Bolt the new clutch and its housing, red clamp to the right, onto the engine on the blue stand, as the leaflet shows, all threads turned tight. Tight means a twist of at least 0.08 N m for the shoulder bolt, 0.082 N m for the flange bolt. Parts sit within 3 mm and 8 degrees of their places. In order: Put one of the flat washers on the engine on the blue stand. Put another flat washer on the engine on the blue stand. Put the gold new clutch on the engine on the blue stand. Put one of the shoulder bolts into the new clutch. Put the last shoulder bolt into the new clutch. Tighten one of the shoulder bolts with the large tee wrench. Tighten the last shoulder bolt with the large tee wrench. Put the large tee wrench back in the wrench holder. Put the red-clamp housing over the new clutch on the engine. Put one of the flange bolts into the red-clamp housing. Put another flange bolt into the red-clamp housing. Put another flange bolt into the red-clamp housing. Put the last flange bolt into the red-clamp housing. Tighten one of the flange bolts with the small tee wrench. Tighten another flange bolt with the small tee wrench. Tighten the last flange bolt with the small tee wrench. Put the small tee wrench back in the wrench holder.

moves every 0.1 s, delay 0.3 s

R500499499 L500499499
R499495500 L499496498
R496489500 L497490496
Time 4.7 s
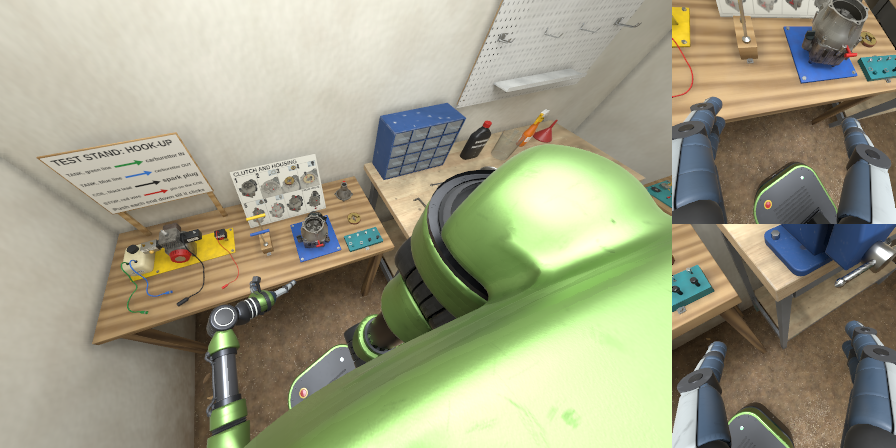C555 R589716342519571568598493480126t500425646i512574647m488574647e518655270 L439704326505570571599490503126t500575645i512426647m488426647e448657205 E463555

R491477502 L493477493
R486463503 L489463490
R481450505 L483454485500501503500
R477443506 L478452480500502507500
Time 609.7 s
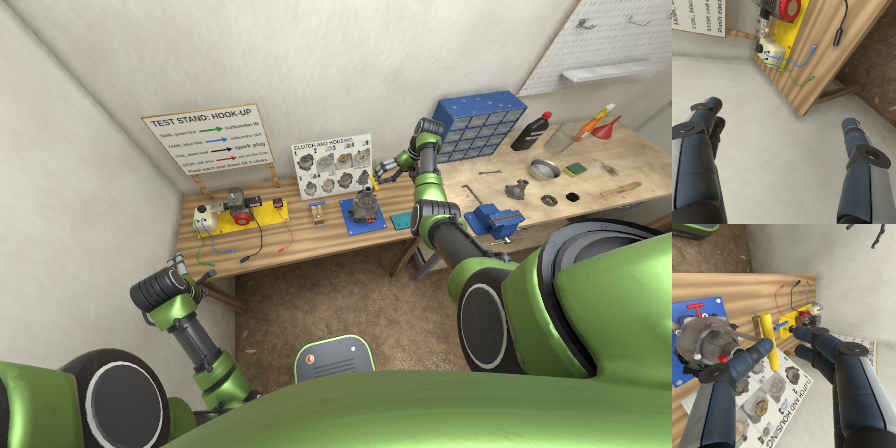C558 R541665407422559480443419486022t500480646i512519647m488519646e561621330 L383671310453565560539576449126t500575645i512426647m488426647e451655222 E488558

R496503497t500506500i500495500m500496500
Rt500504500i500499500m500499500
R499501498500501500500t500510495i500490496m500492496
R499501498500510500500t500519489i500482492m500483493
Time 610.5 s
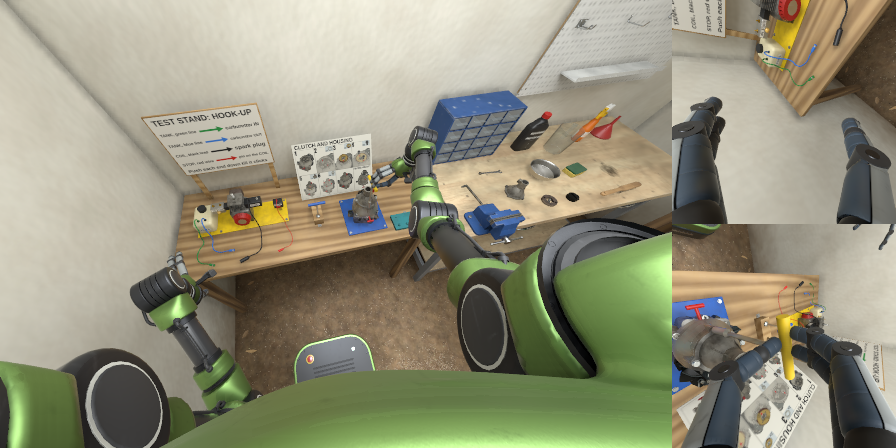C558 R538672406421559483443419487007t500490644i512514647m488514646e560625326 L383671310453565560539576449126t500575645i512426647m488426647e451655222 E488558

R489506494499571501500t500500501i500489496m500490496
R489506498499572501500t500497503i500493498m500494498
R490506500499572501500t500494504i500496499m500497499
R491506502499572501500t500491505i500498500m500499500
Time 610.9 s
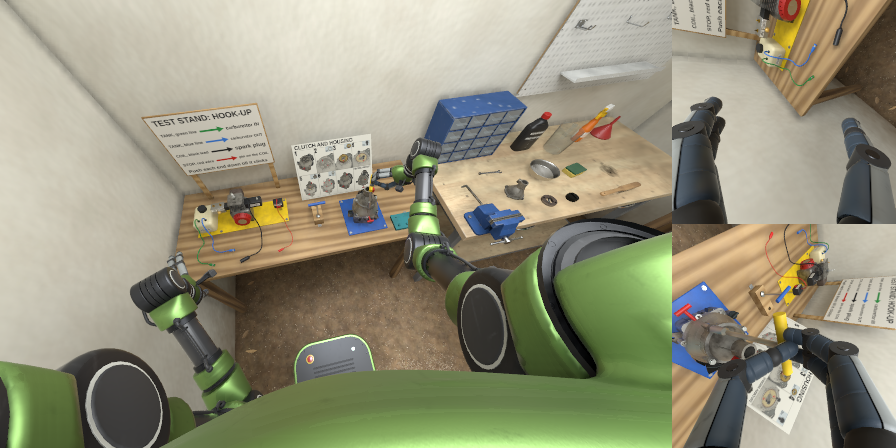C558 R536670407423559526444419517000t500506636i512508644m488508644e557639312 L383671311453564560539576449126t500575645i512426647m488426647e451655223 E488558

R492505503499572501500t500489505i500499500m500501500
R494504505499573501500
R495503507500573500500i500497499
R497502508500573500500
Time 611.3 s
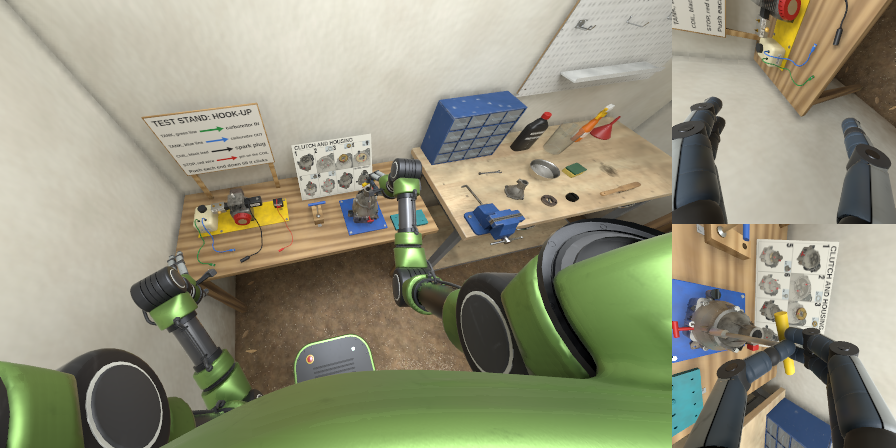C558 R534671408467558574476419553000t500502639i512510646m488511645e549649294 L383671311453565560539576449126t500575645i512426647m488426647e451655223 E488558

R498502508500572500500m500496499
R500502508500572500500
R502502507499571501500
R504501506499565501500
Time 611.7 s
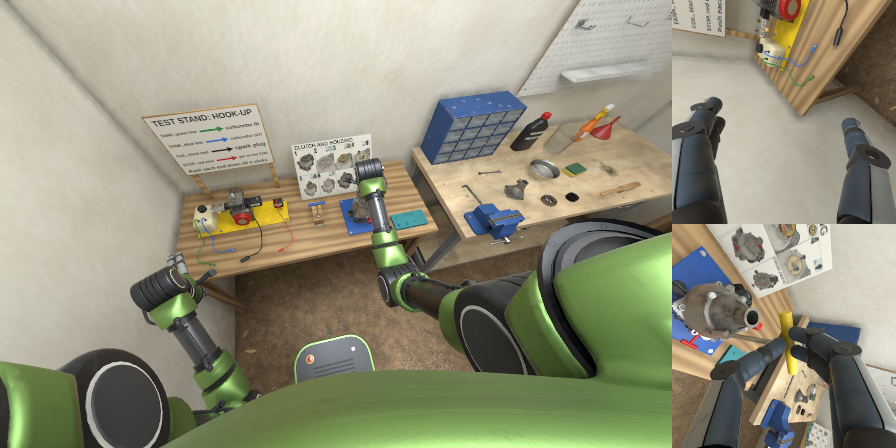C558 R533671411533558574525419553004t500493643i512513647m488514646e540647298 L383671311453565560539576449126t500575645i512426647m488426647e451655223 E488558

R505500503499555501500
R504500501500536501500t500497501i500497499m500497499
Rt500491502i500502499m500501500
Rt500488502i500505500m500504500
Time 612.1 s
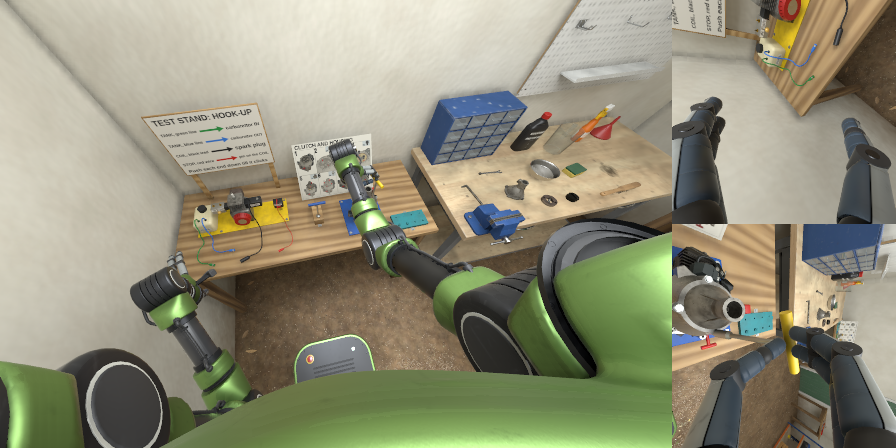C558 R535672413577558527555419518005t500493643i512514647m488515647e529630319 L383671311453565560539576449126t500575645i512426647m488426647e451655223 E488558

R502500497500502501500t500490502i500505500m500504500
Rt500494501i500504500m500503500
Ri500502500m500501500
hold
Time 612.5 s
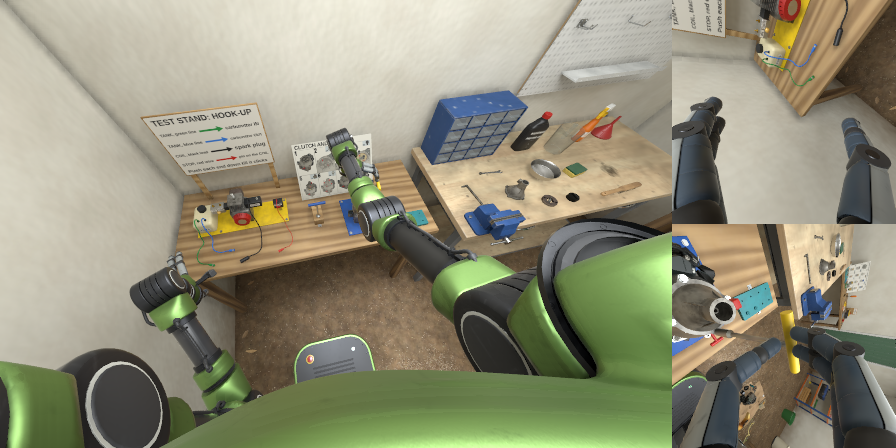C558 R536672412581559501559419500016t500484645i512517647m488517647e527618329 L383671310453565560539576449126t500575645i512426647m488426647e451655222 E488558

hold
hold
hold
hold
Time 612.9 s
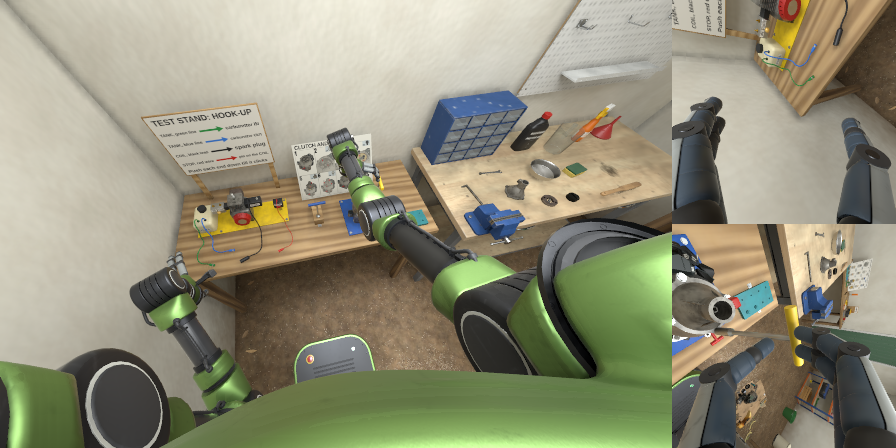C558 R536672412581559501559419500022t500480646i512519647m488519647e527618329 L383671310453565560539576449126t500575645i512426647m488426647e451655222 E488558

R499498498
R496495498500499500500
R492489499500498500500
R492480498500494500500
R493473496500487500500
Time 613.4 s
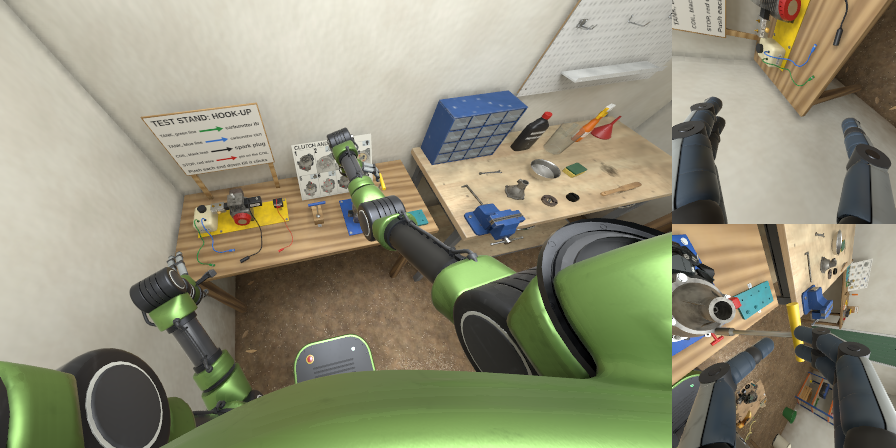C558 R535672412581559501559419500022t500480646i512519647m488519647e527618329 L383671310453565560539576449126t500575645i512426647m488426647e451655222 E488558

R496474492500474500500
R497479489500460500500
R499488485500447499500
R501494483500437499500
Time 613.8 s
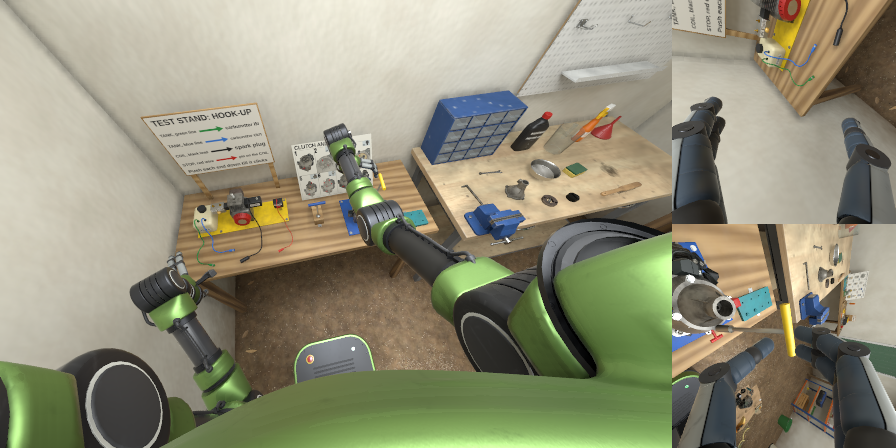C558 R533664412580559513559419508022t500480646i512519647m488519647e527624324 L383671310453565560539576449126t500575645i512426647m488426647e451655222 E488558

R505498482501431499500
R508499483501429499500
R510500486501429499500
R512500488500429499500
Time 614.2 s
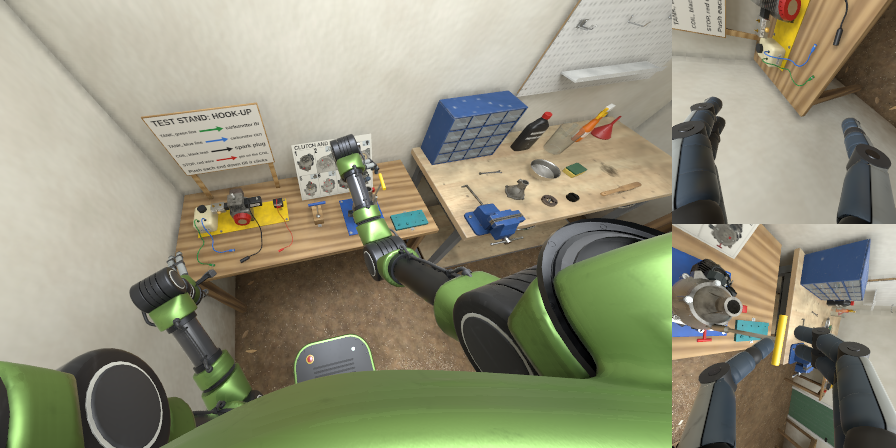C558 R532661409554559560541419543022t500480646i512519647m488519647e534642305 L383671310453565560539576449126t500575645i512426647m488426647e451655222 E488558

R513500491500428499500
R514499493501428499500
R515499496501428500500
R516499499501428500500
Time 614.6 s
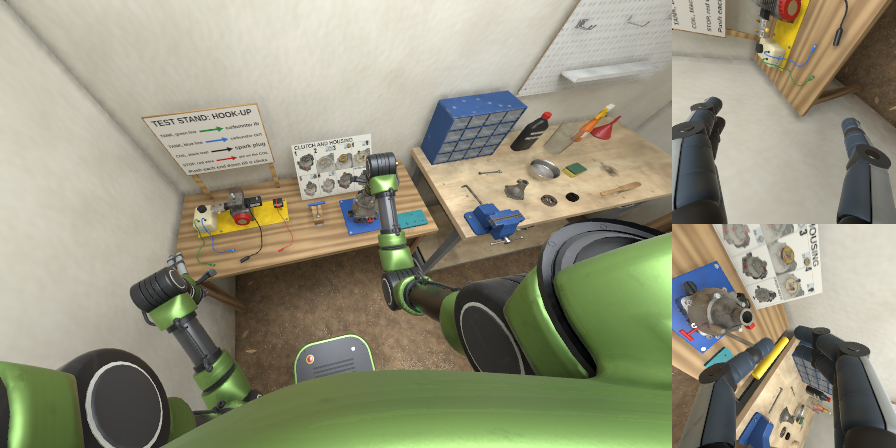C558 R534661406492559580495419559022t500480646i512519647m488519647e546649293 L383671311453565560539576449126t500575645i512426647m488426647e451655223 E488558

R516498503500428500500
R515498505500430500500
R511498505500440500500
R508498504501453500500
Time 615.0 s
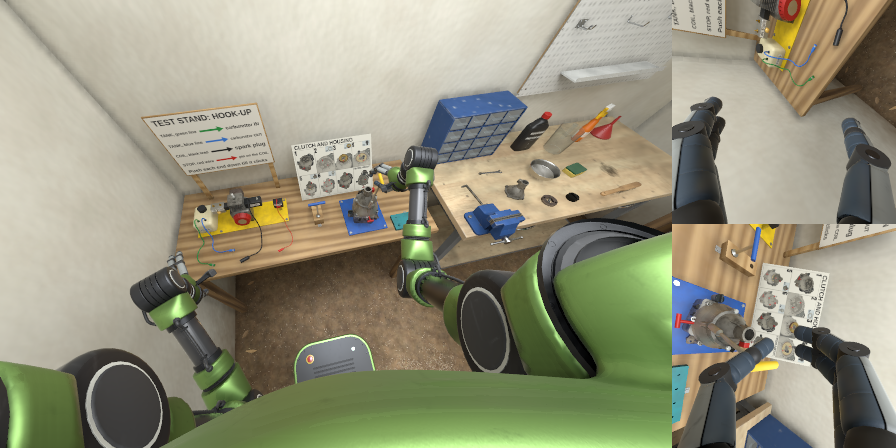C558 R537661405440559554457419540022t500480646i512519647m488519647e553646299 L383671311453565560539576449126t500575645i512426647m488426647e451655223 E488558

R504498501501472499500
R501498499501486499500
hold
hold
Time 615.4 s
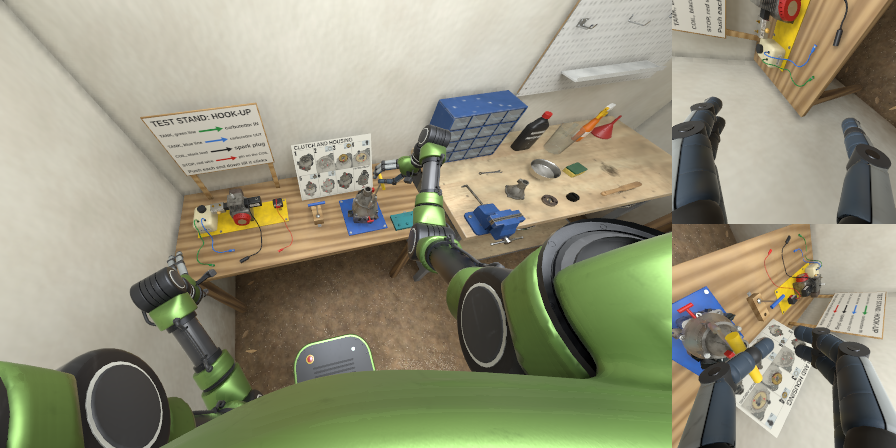C558 R540661405419558502442419502022t500480646i512519647m488519647e560630320 L383671310453565560539576449126t500575645i512426647m488426647e451655221 E488558

hold
hold
R502499500t500499500m500501500
R505498499
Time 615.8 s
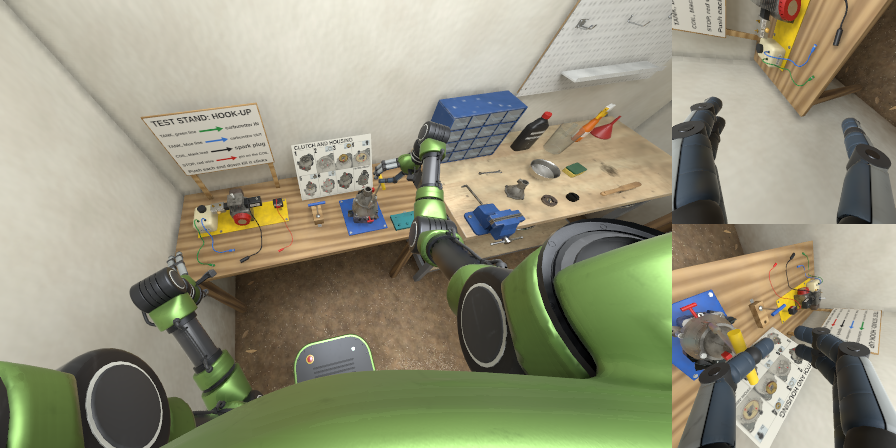C558 R540661406419559499441419499022t500480646i512519647m488519647e561629322 L383671310453565560539576449126t500575645i512426647m488426647e451655222 E488558

R510497499
R515497499500500501500
R518499500499499503500
R519503501498498505500
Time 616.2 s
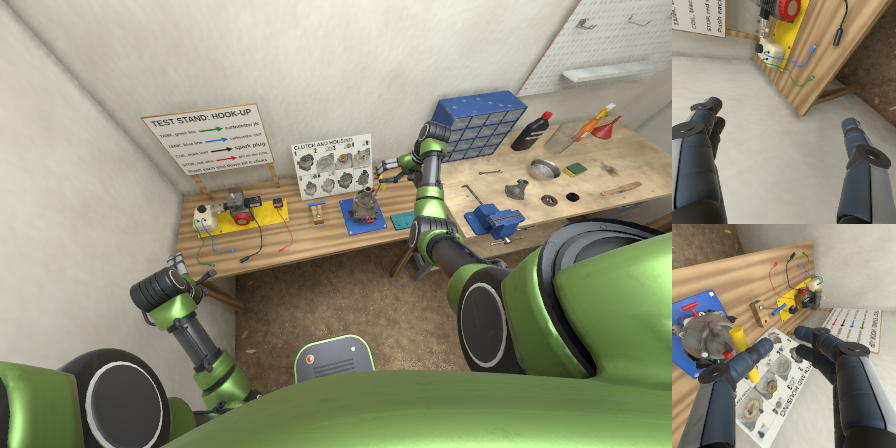C558 R541661406419559499441419499023t500479646i512519647m488520647e561629322 L383671310453565560539576449126t500575645i512426647m488426647e451655222 E488558

R518508504497496508500
R517512506497494511500
R515514507497494512500
R512515505497495511500
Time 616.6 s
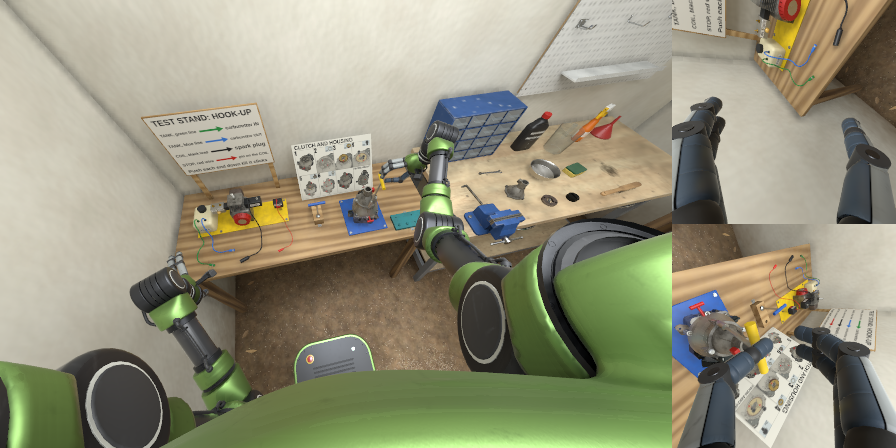C558 R547661406417555497445417500024t500479646i512519647m488520647e564627324 L383671310453565560539576449126t500575645i512426647m488426647e451655222 E488558

R506514503498497508500
R501513500
R497511499
R496508498500500500500
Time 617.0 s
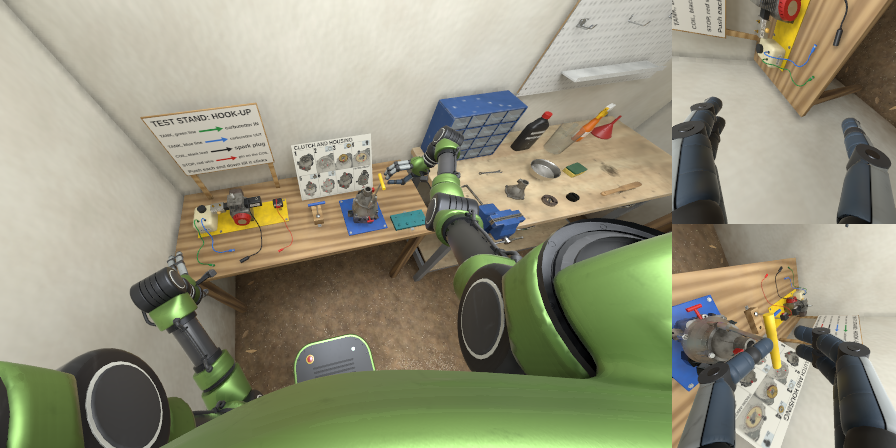C558 R552667409410542489458409500024t500479646i512519647m488520647e571614332 L383671310453565560539576449126t500575645i512426647m488426647e451655222 E488558

R497505498
hold
R499500499
hold
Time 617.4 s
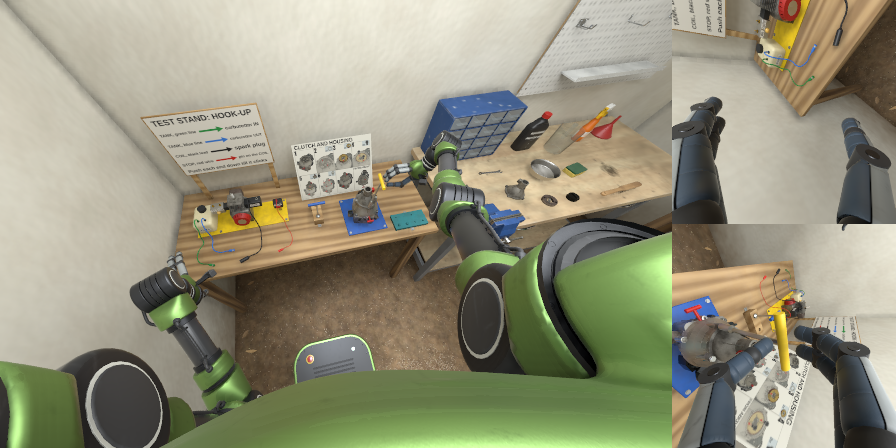C558 R551670409409541488459409500024t500479646i512519647m488520647e571611334 L383671310453565560539576449126t500575645i512426647m488426647e451655222 E488558

hold
hold
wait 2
R499497497
R499497496
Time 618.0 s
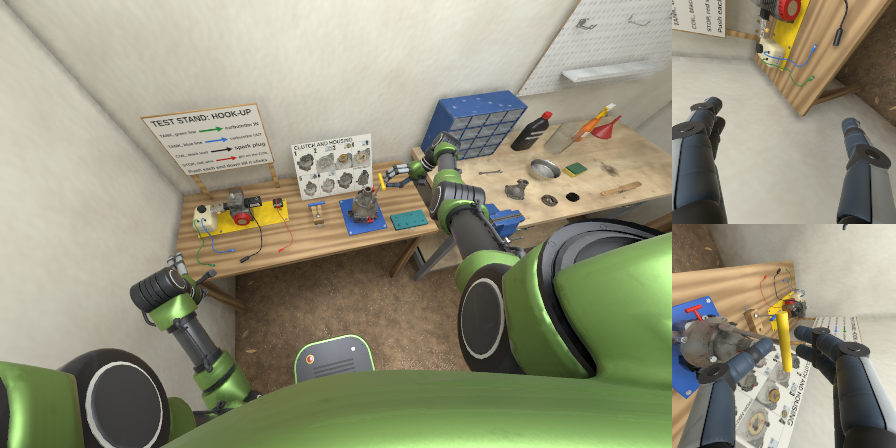C558 R551671409409541488459409500024t500479646i512519647m488520647e571611335 L383671310453565560539576449126t500575645i512426647m488426647e451655222 E488558

hold
hold
hold
hold
R498500498
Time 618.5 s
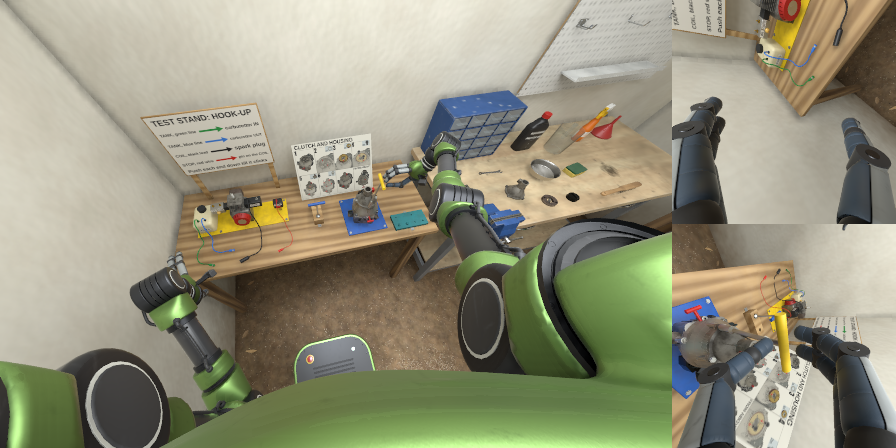C558 R551670409410541488459409500024t500479646i512519647m488520647e571612334 L383671310453565560539576449126t500575645i512426647m488426647e451655222 E488558

R496500498
R493501498
R491502497
R489503497
R489504497
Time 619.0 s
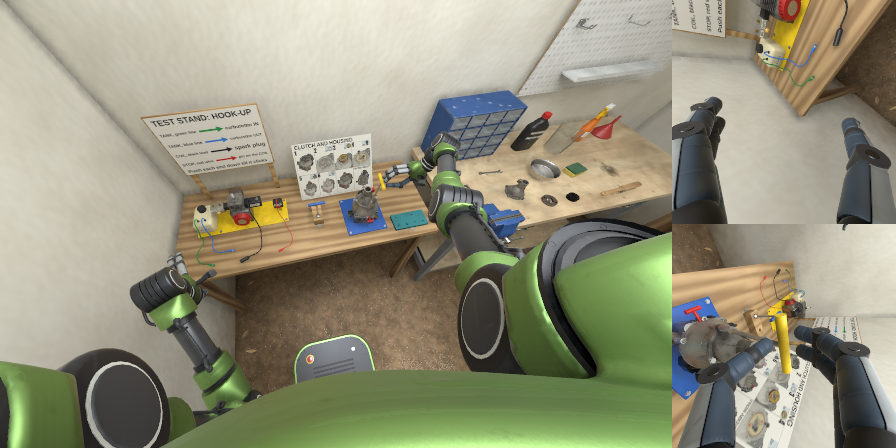C558 R551671409409541488459409500024t500479646i512519647m488520647e571612334 L383671310453565560539576449126t500575645i512426647m488426647e451655222 E488558

R491503498
R494502498
hold
hold
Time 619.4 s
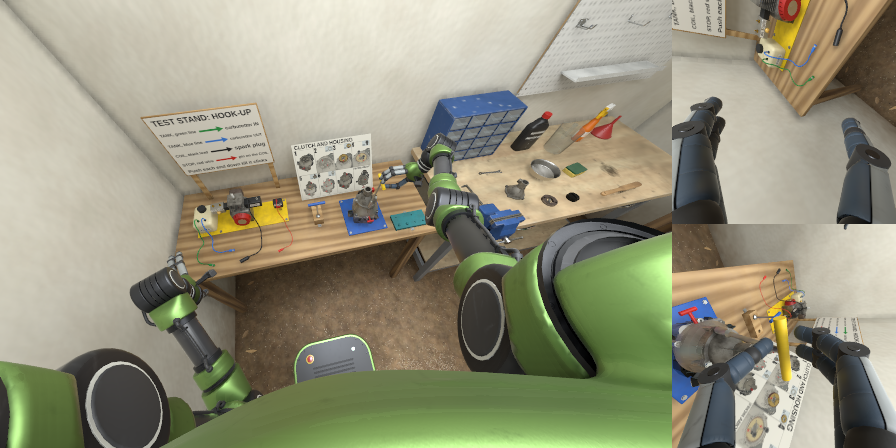C558 R547672408410541488459409500024t500479646i512519647m488520647e569614333 L383671310453565560539576449126t500575645i512426647m488426647e451655222 E488558

hold
Rt500506500i500495500m500495500
hold
Ri500495500m500495500
Rt500506500i500495500m500495500
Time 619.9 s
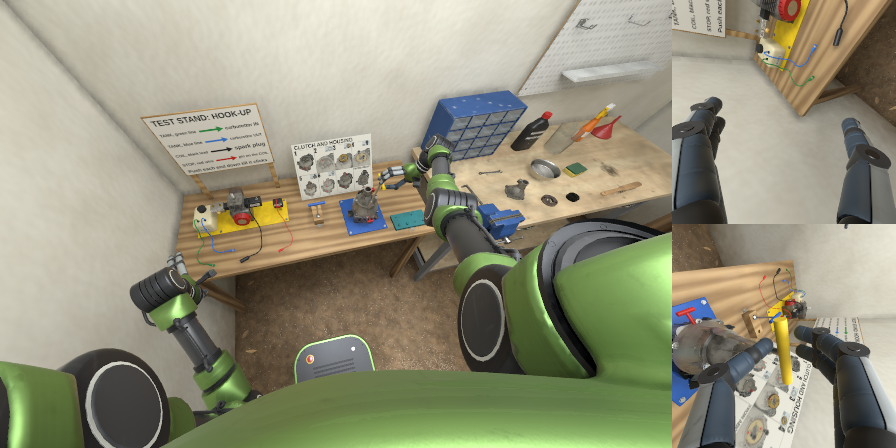C558 R546673408409541488459409500023t500479646i512519647m488520647e569615333 L383671310453565560539576449126t500575645i512426647m488426647e451655222 E488558

Rt500506500i500495500m500495500
R499498498t500501500i500497500m500495500
Rt500506497i500495498m500495498
Rt500517491i500487494m500488494
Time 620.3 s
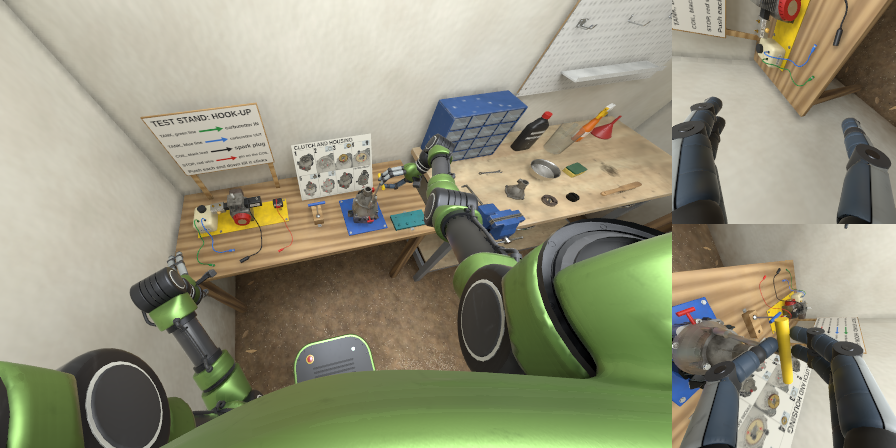C558 R546673408409541488459409500012t500486646i512514647m488514647e569615333 L383671310453565560539576449126t500575645i512426647m488426647e451655222 E488558

Rt500527485i500480490m500481490
Rt500528484i500479490m500479490
Ri500479490
hold
Rt500526485
hold
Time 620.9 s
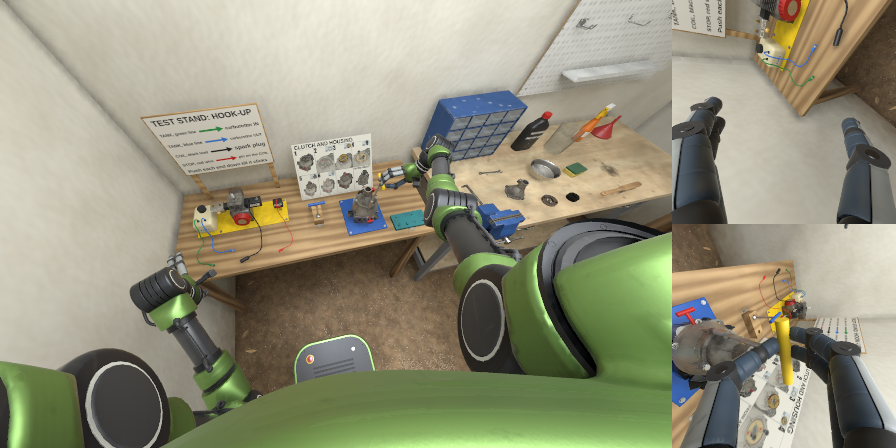C558 R546672408409541488459409500008t500488645i512512646m488512646e569615333 L383671310453565560539576449126t500575645i512426647m488426647e451655222 E488558

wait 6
R499499498501500499500
R497499497
R495498497501500497500
R493497496501500496500
R492497495502500495500
R491498495502500494500
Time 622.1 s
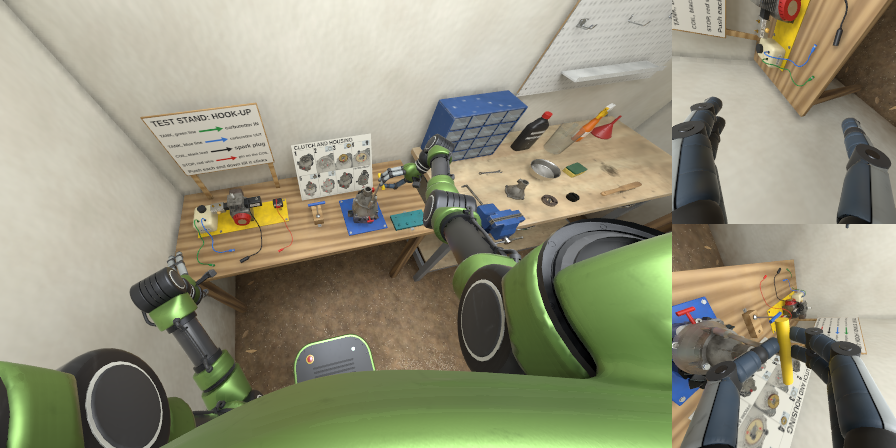C558 R546673408410541488458409500008t500488645i512512646m488512646e568616332 L383671310453565560539576449126t500575645i512426647m488426647e451655222 E488558

R490498495502499494500
R490498495502499494500
R491498495502500494500
R491498495502500494500
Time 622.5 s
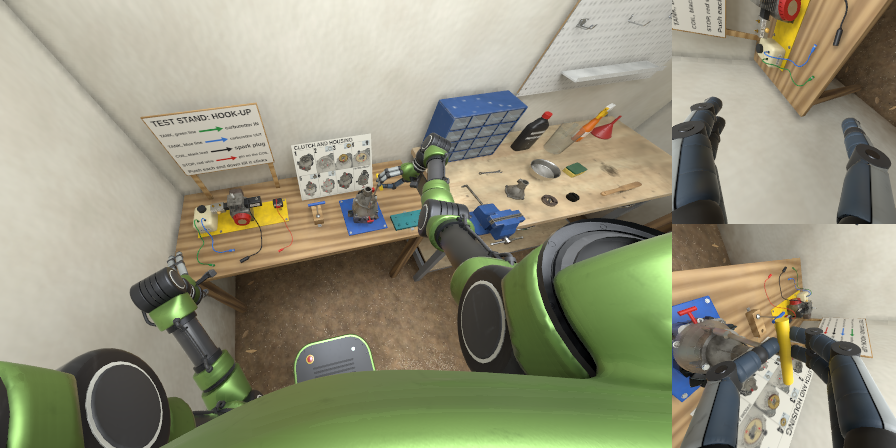C558 R543672407413548489452412498008t500488645i512512646m488512646e565622328 L383671310453565560539576449126t500575645i512426647m488426647e451655222 E488558

R491499495502500494500
R491499496502500494500
R492499496502500495500
R494499497
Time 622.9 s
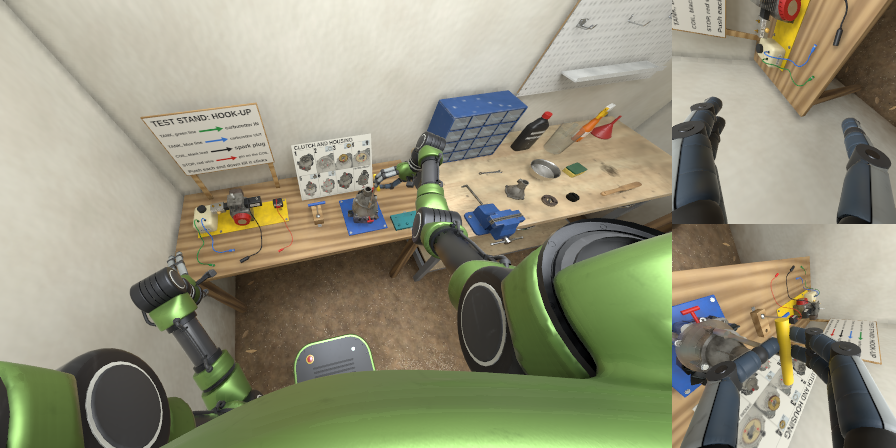C558 R540672406417554490446416496008t500488645i512512646m488512646e562626325 L383671310453565560539576449126t500575645i512426647m488426647e451655222 E488558

hold
hold
hold
hold
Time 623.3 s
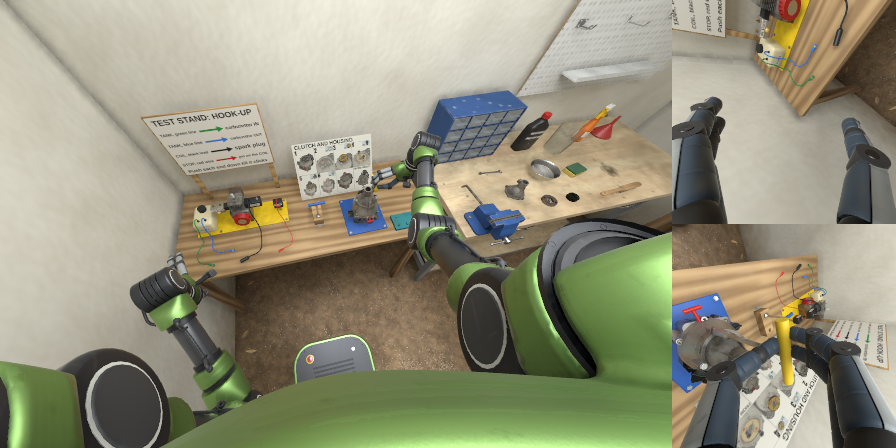C558 R538672405419558491442419494008t500488645i512512646m488512646e560628324 L383671310453565560539576449126t500575645i512426647m488426647e451655222 E488558

R499499498
R499499497500505499500
R497499496500514500500
R496500495501526500500
R495500495501535500500t500525486i500478489m500479490
R494500495501544500500
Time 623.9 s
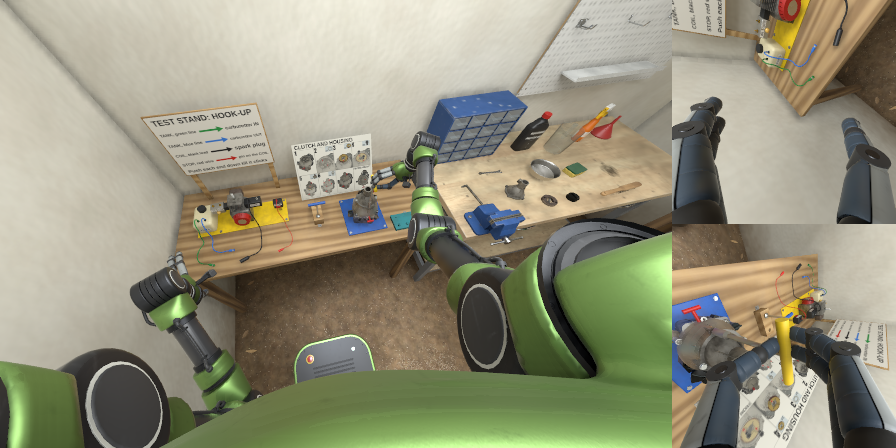C558 R538672405419558493442419496008t500488645i512512646m488513646e559630321 L383671310453565560539576449126t500575645i512426647m488426647e451655222 E488558

R492500495500552501500
R490500497500559501500
R489500498500564501500
R489500500500566501500
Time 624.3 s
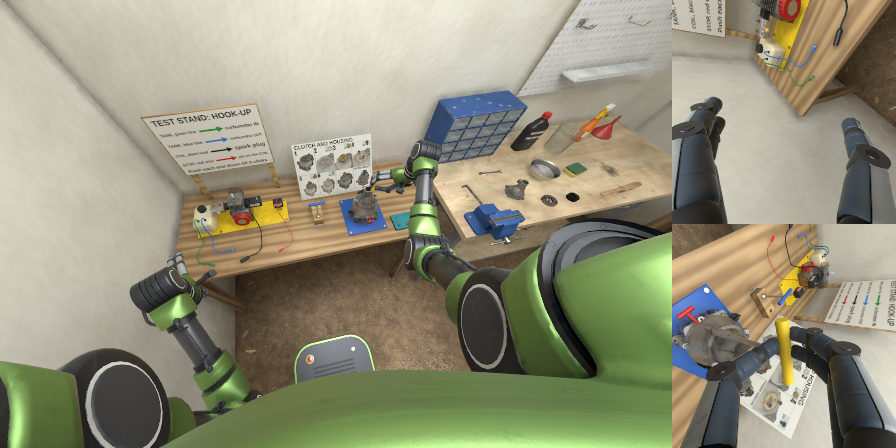C558 R536672405424558528445419519007t500488645i512512646m488512646e556642306 L383671310453565560539576449126t500575645i512426647m488426647e451655222 E488558

R490500502501567501500
R491500504501568501500
R492500506501568500500
R493500507500568500500
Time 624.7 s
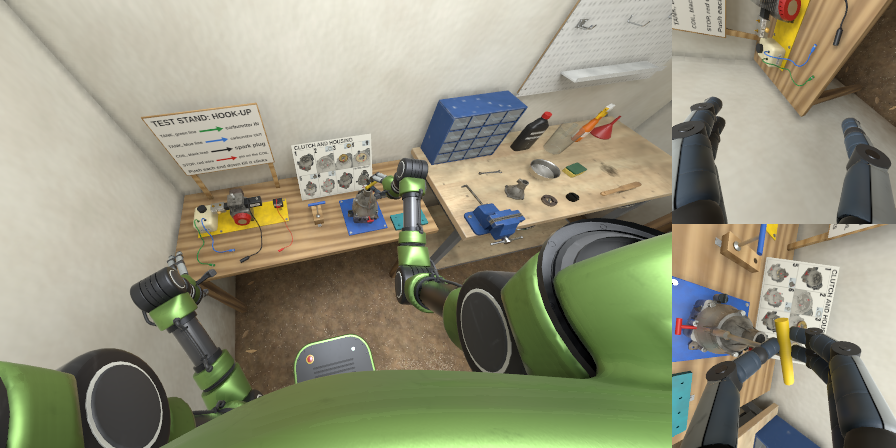C558 R534672406455558568468419548007t500488645i512512646m488513646e551649294 L383671310453565560539576449126t500575645i512426647m488426647e451655222 E488558

R495500508500567500500
R497500508501567501500
R499500508501566501500
R501500508501561501500
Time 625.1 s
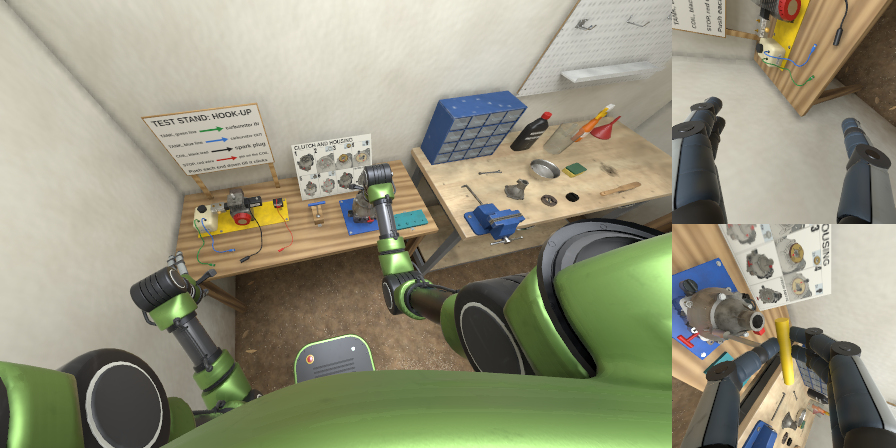C558 R533672409517557580512418556007t500488645i512512646m488513646e542649293 L383671311453565560539576449126t500575645i512426647m488426647e451655223 E488558

R503499506500553500500
R503499504500543501500
R503499502500533501500
R503499501501522501500t500513494i500488495m500489495
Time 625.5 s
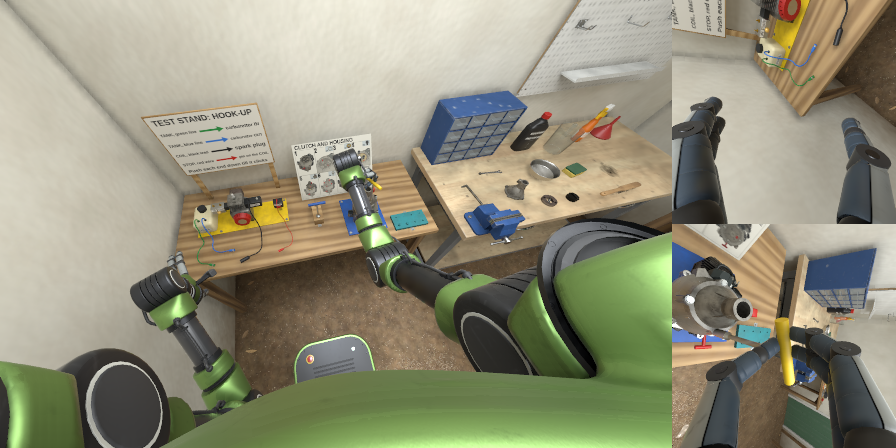C558 R534672411568557547547418532007t500488644i512512646m488513646e532638310 L383671311453565560539576449126t500575645i512426647m488426647e451655222 E488558

Rt500501500i500499500m500499500
Rt500499500i500501500m500501500
R501499499500501501500t500497500i500502500m500502500
Rt500497500i500503500m500503500
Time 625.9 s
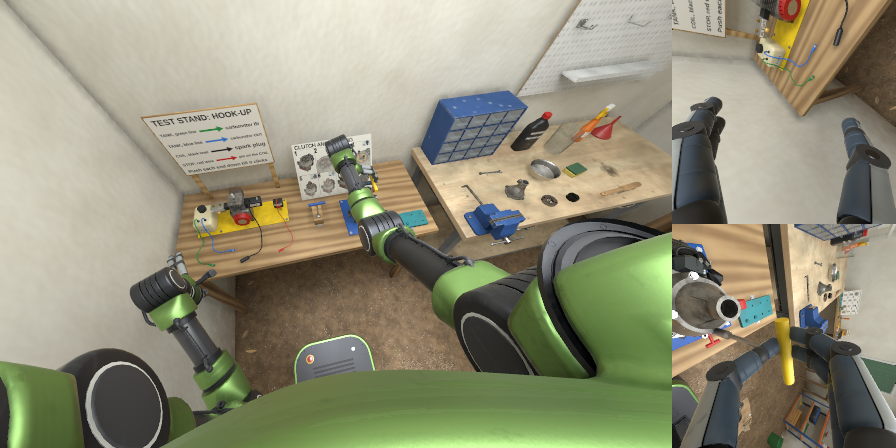C558 R535672412581557512556418507008t500488645i512513646m488513646e527624324 L383671310453565560539576449126t500575645i512426647m488426647e451655222 E488558

Rt500495500i500505500m500504500
Rt500495500
hold
hold
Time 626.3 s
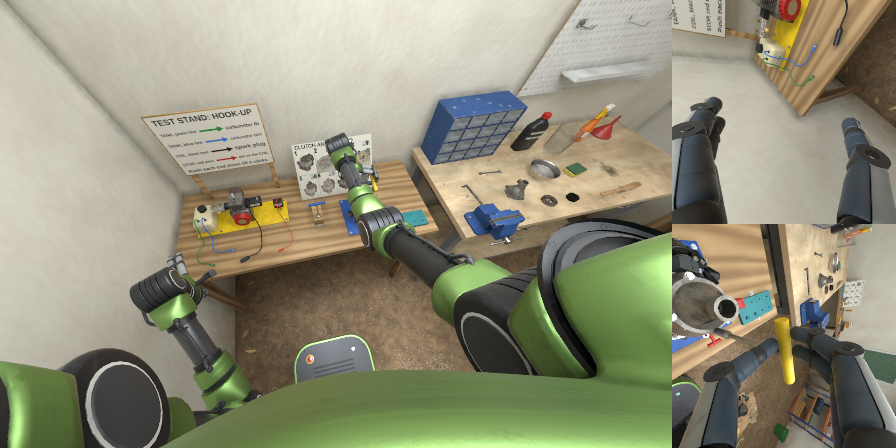C558 R535672412581557511557418506015t500484645i512516647m488516647e527624325 L383671310453565560539576449126t500575645i512426647m488426647e451655222 E488558

hold
hold
hold
hold
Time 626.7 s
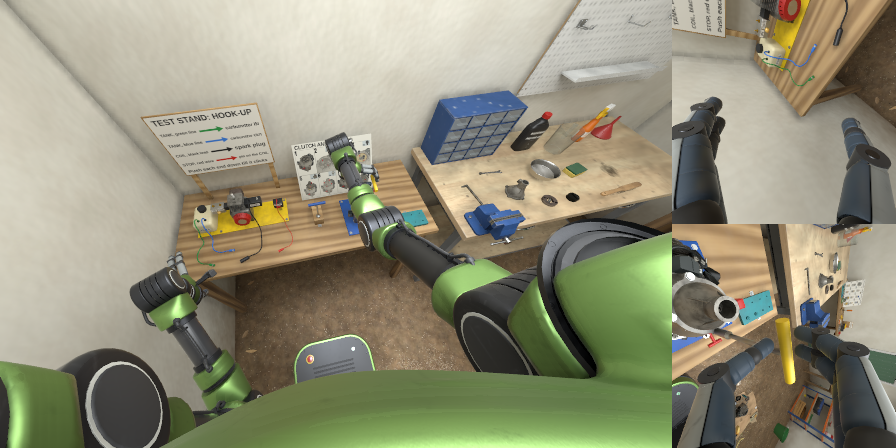C558 R535672412581557511557418506022t500480645i512519647m488519647e527624325 L383671310453565560539576449126t500575645i512426647m488426647e451655222 E488558

hold
R500498498
R498497498
R495494498
R492490498500499500500
R491482497500498500500
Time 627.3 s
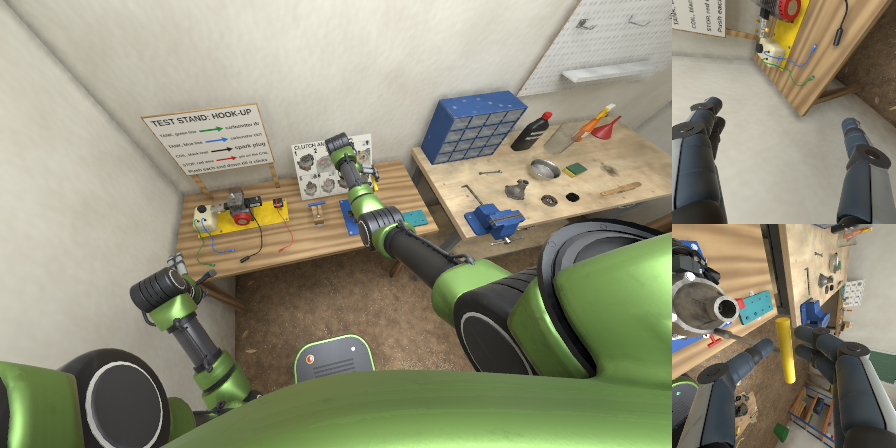C558 R535672412581557511557418506023t500480645i512519647m488519647e527624325 L383671310453565560539576449126t500575645i512426647m488426647e451655222 E488558

R494474496500495500500
R497470495500490500500t500500501
R500471494500484500500
R500478492500474500500
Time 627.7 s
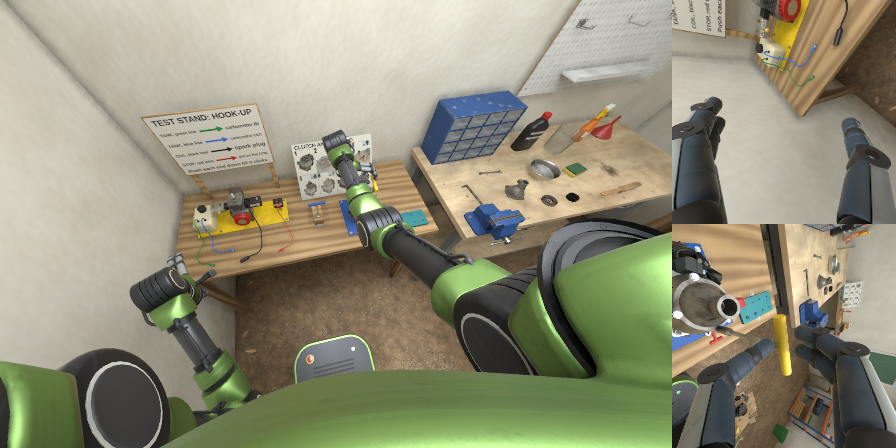C558 R532668411581558512557418507023t500480645i512519647m488519647e526623324 L383671310453565560539576449126t500575645i512426647m488426647e451655222 E488558

R501488490499464500500
R502495487499452500500
R505499485499443499500
R507499485500436499500
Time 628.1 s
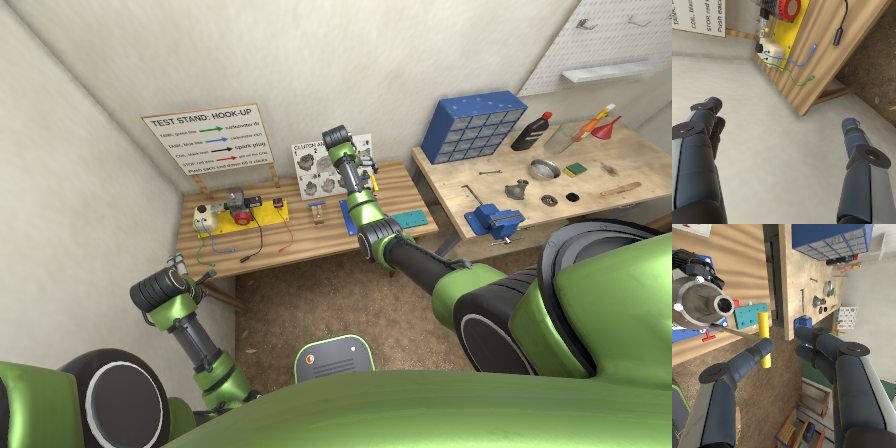C558 R531660410576558530555419520023t500480646i512520647m488519647e527629319 L383671310453565560539576449126t500575645i512426647m488426647e451655222 E488558

R509499485500433499500
R511499487500432499500
R512499489500432499500
R513500492500431500500
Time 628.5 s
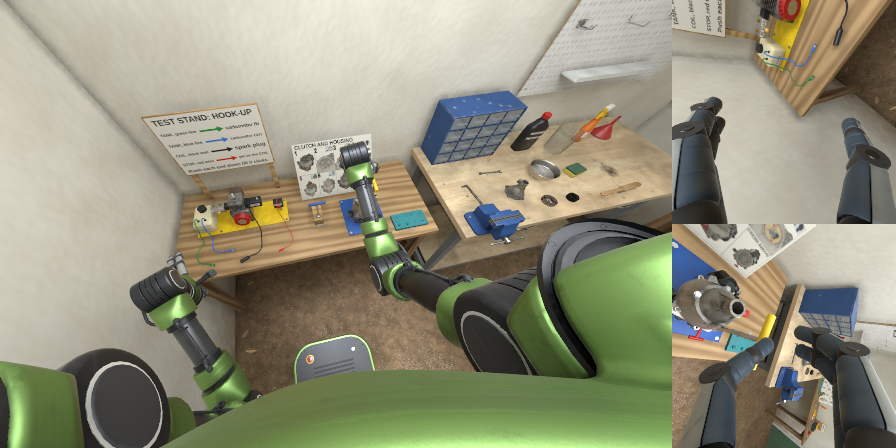C558 R532659407542558570530419550023t500480646i512520647m488519647e536643302 L383671310453565560539576449126t500575645i512426647m488426647e451655222 E488558

R514499495500431500500
R515500498500430500500
R516499501501431499500
R515499503500431499500
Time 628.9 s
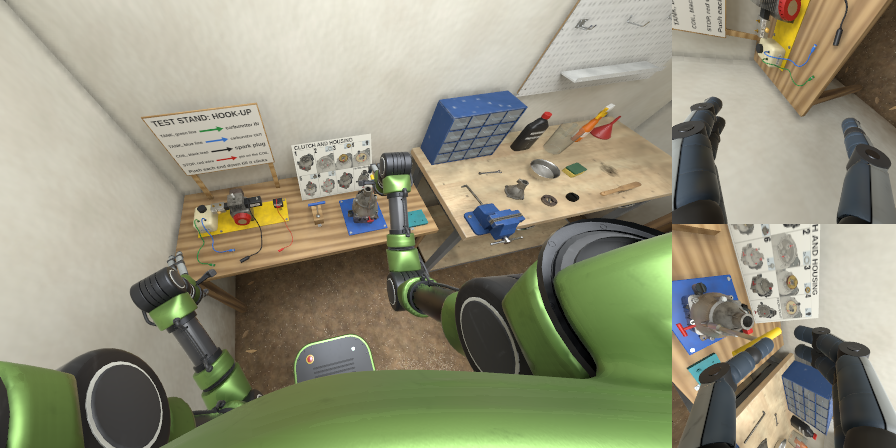C558 R534659405479559578485419557023t500480646i512520647m488519647e546649293 L383671311453565560539576449126t500575645i512426647m488426647e451655223 E488558

R514498506500431500500
R511497507500437500500
R508497506500448500500
R505498503500464499500
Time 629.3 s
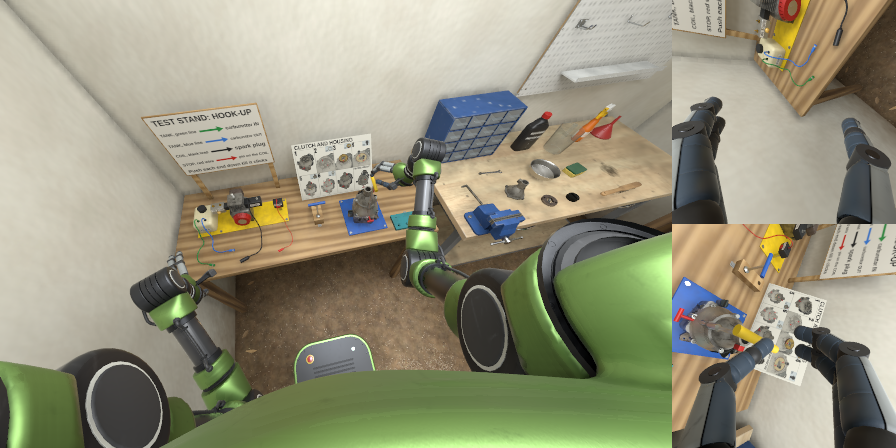C558 R538660405429559539448419528023t500480646i512520647m488519647e555643305 L383671310453565560539576449126t500575645i512426647m488426647e451655222 E488558

R502498500500480499500
hold
hold
hold
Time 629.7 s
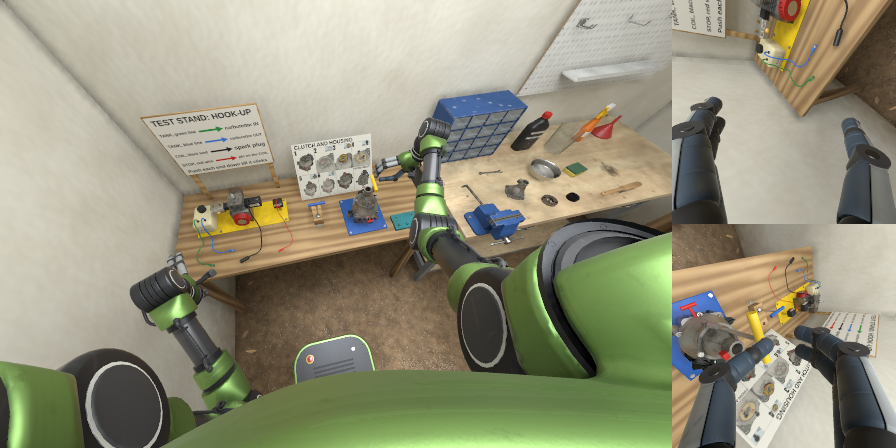C558 R541659406419559494442419496023t500480646i512520647m488519647e561628323 L383671310453565560539576449126t500575645i512426647m488426647e451655222 E488558

hold
hold
hold
R500500499
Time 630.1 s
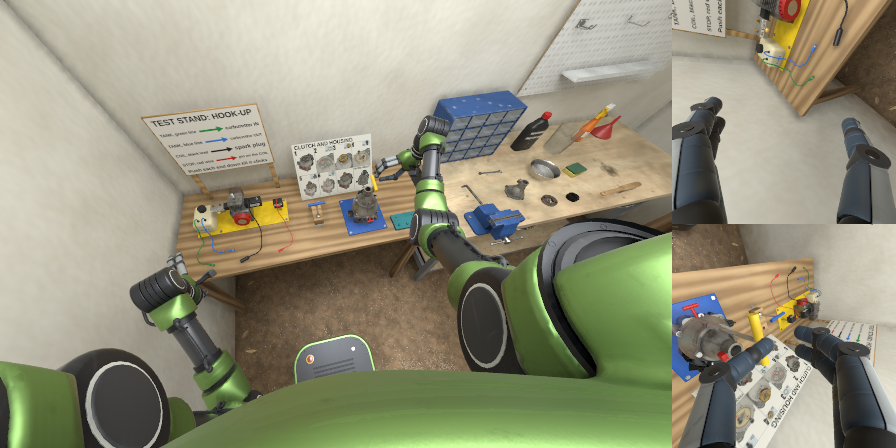C558 R541659406420559490441419493023t500480646i512520647m488519647e561626326 L383671310453565560539576449126t500575645i512426647m488426647e451655222 E488558

R500501500
hold
hold
hold
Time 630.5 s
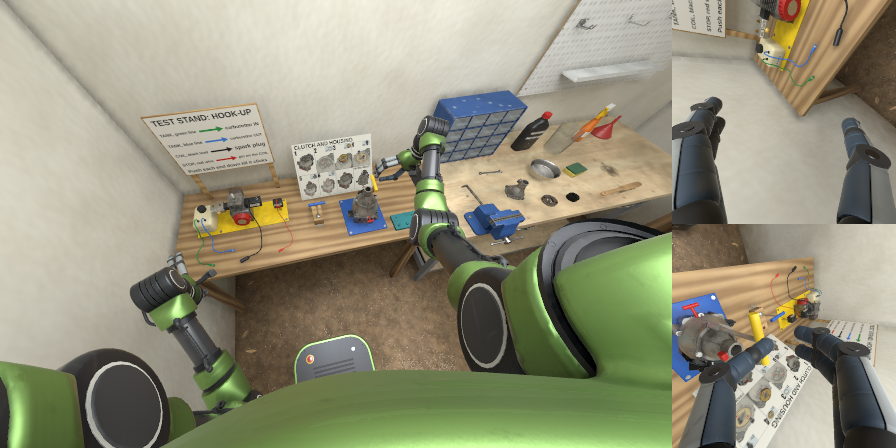C558 R541659406420559490441419493023t500480646i512520647m488519647e561626325 L383671310453565560539576449126t500575645i512426647m488426647e451655222 E488558

R500507499501499500500
R500515499
R500523499501498500500
R499526498500498500500
R495524498500498500500
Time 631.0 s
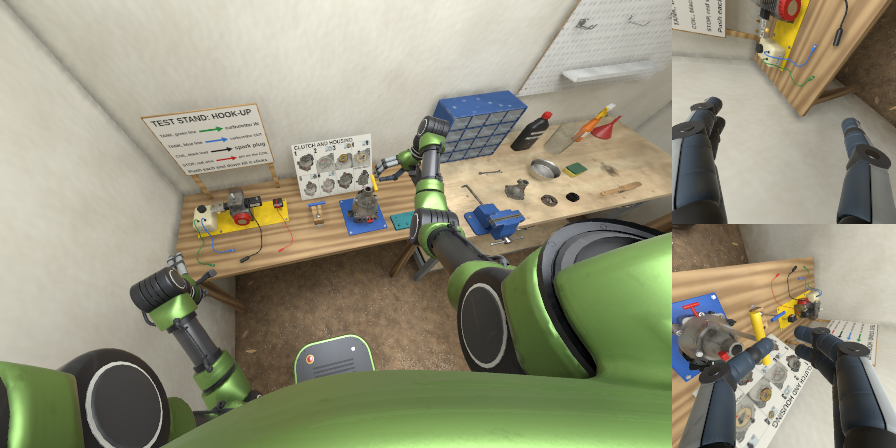C558 R541660406420559490441419493023t500480646i512520647m488519647e561625326 L383671310453565560539576449126t500575645i512426647m488426647e451655222 E488558

R491520497t500505500i500495500m500495500
R491513497t500506500
R494507498t500506500i500495500m500495500
R497502498t500506500i500494500m500494500
